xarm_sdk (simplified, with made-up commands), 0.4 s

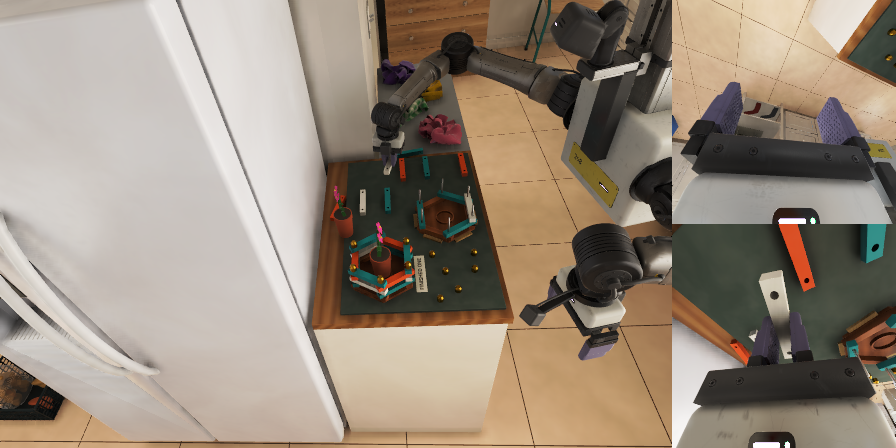R 562 -349 107, 0 0 -100, -89 46 0, 17. L 429 475 347, 0 0 -100, 0 -100 0, 94. Base. Camera 778 807 1036, 1 -70 -71, -98 15 -15
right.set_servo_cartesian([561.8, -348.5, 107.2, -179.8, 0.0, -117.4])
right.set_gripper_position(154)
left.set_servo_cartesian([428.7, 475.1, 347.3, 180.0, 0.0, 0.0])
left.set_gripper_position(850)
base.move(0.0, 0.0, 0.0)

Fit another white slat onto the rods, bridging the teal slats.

right.set_servo_cartesian([509.2, -254.5, 147.9, -179.8, -0.2, -142.8])
right.set_gripper_position(99)
left.set_servo_cartesian([428.9, 475.1, 347.3, 180.0, 0.0, 0.0])
